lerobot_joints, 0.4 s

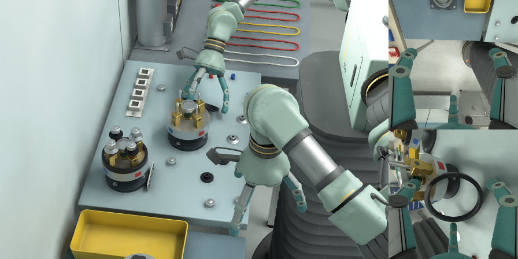R joints 61 62 -85 110 -88 38 -46, 459 -171 55, 22 72 -66, -31 -59 -74, 136, tips 0 -76 147, 66 38 146, -65 38 147. L joints 126 78 -95 119 -128 148 -79, 329 411 329, 0 0 -100, 45 -89 0, 142, tips 0 82 147, 71 -41 147, -71 -41 147. Torso joints 385. Base. Camera 429 1178 1266, 2 -71 -70, -100 -5 2
{"right_j1.pos": 60.8, "right_j2.pos": 62.4, "right_j3.pos": -85.4, "right_j4.pos": 110.3, "right_j5.pos": -88.2, "right_j6.pos": 38.3, "right_j7.pos": -46.0, "right_grip.pos": 95, "right_thumb_x.pos": 0.0, "right_thumb_y.pos": -76.1, "right_thumb_z.pos": 147.0, "right_index_x.pos": 65.8, "right_index_y.pos": 38.0, "right_index_z.pos": 146.3, "right_middle_x.pos": -65.2, "right_middle_y.pos": 37.8, "right_middle_z.pos": 146.8, "left_j1.pos": 126.1, "left_j2.pos": 78.0, "left_j3.pos": -94.8, "left_j4.pos": 118.5, "left_j5.pos": -128.3, "left_j6.pos": 148.3, "left_j7.pos": -79.2, "left_grip.pos": 100, "left_thumb_x.pos": 0.0, "left_thumb_y.pos": 82.0, "left_thumb_z.pos": 146.6, "left_index_x.pos": 71.1, "left_index_y.pos": -41.1, "left_index_z.pos": 146.5, "left_middle_x.pos": -71.1, "left_middle_y.pos": -41.0, "left_middle_z.pos": 146.5, "t1.pos": 385.2, "forward.pos": 0.0, "left.pos": 0.0, "turn_left.pos": 0.0}

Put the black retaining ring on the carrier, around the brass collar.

{"right_j1.pos": 60.7, "right_j2.pos": 62.1, "right_j3.pos": -85.5, "right_j4.pos": 110.3, "right_j5.pos": -88.6, "right_j6.pos": 38.0, "right_j7.pos": -45.5, "right_grip.pos": 85, "right_thumb_x.pos": 0.0, "right_thumb_y.pos": -71.1, "right_thumb_z.pos": 147.0, "right_index_x.pos": 58.5, "right_index_y.pos": 33.3, "right_index_z.pos": 147.0, "right_middle_x.pos": -57.6, "right_middle_y.pos": 33.8, "right_middle_z.pos": 146.9, "left_j1.pos": 126.1, "left_j2.pos": 78.0, "left_j3.pos": -94.8, "left_j4.pos": 118.5, "left_j5.pos": -128.3, "left_j6.pos": 148.3, "left_j7.pos": -79.2, "left_grip.pos": 100, "left_thumb_x.pos": 0.0, "left_thumb_y.pos": 82.0, "left_thumb_z.pos": 146.6, "left_index_x.pos": 71.1, "left_index_y.pos": -41.1, "left_index_z.pos": 146.5, "left_middle_x.pos": -71.1, "left_middle_y.pos": -41.0, "left_middle_z.pos": 146.5, "t1.pos": 385.2, "forward.pos": 0.0, "left.pos": 0.0, "turn_left.pos": 0.0}
